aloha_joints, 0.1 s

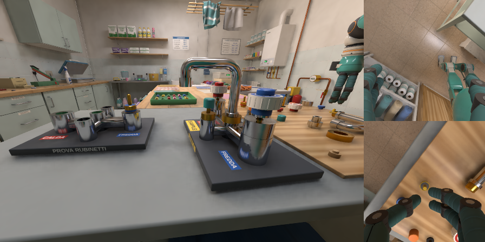R joints 104 113 -135 41 -39 76 16, 197 -817 921, 0 3 -100, -17 99 3, 11, tips 0 -14 144, 12 14 146, -12 14 146. L joints 100 118 -49 124 -56 106 -51, 301 380 1116, 0 0 -100, 0 -100 0, 126, tips 0 75 145, 12 -74 147, -12 -74 147. Torso joints 432. Base. Head -38 20. Camera 176 -58 1008, 74 -58 -34, -62 -79 0
[1.747, 2.053, -0.852, 2.158, -0.969, 1.846, -0.888, 1.00, 0.000, 0.075, 0.145, 0.012, -0.074, 0.147, -0.012, -0.074, 0.147, 1.811, 1.975, -2.351, 0.718, -0.683, 1.328, 0.280, 0.09, 0.000, -0.014, 0.144, 0.012, 0.014, 0.146, -0.012, 0.014, 0.146, 0.432, 0.000, 0.000, 0.000, -0.665, 0.349]

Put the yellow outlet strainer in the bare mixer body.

[1.747, 2.052, -0.852, 2.158, -0.969, 1.847, -0.887, 1.00, 0.000, 0.075, 0.145, 0.012, -0.074, 0.147, -0.012, -0.074, 0.147, 1.812, 1.976, -2.350, 0.719, -0.685, 1.327, 0.281, 0.08, 0.000, -0.017, 0.146, 0.012, 0.015, 0.147, -0.012, 0.015, 0.147, 0.432, 0.000, 0.000, 0.000, -0.662, 0.348]
